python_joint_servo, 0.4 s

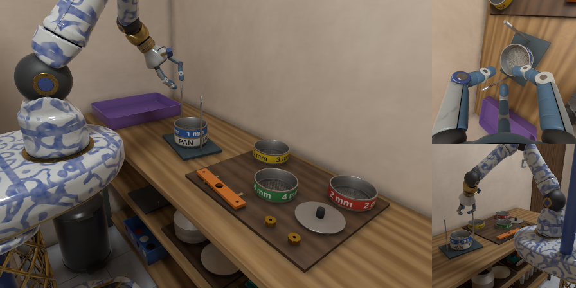R joints 17 32 58 117 101 -59 115, 535 133 276, 52 -27 -81, -71 38 -59, 34, tips 0 -25 146, 22 13 147, -22 12 147. Torso joints 574. Base. Camera -156 -725 553, 66 61 -43, 69 -72 3
arm.servo_j([0.293, 0.562, 1.020, 2.034, 1.760, -1.028, 2.012])
arm.gripper.move(0.034)
arm.move_thumb(0.000, -0.025, 0.146)
arm.move_index(0.022, 0.013, 0.147)
arm.move_middle(-0.022, 0.012, 0.147)
torso.move(0.574)
base.move(0.000, 0.000, 0.000)

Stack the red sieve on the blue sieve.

arm.servo_j([0.607, 0.443, 1.056, 2.095, 1.798, -0.842, 1.804])
arm.gripper.move(0.033)
arm.move_thumb(0.000, -0.024, 0.146)
torso.move(0.575)
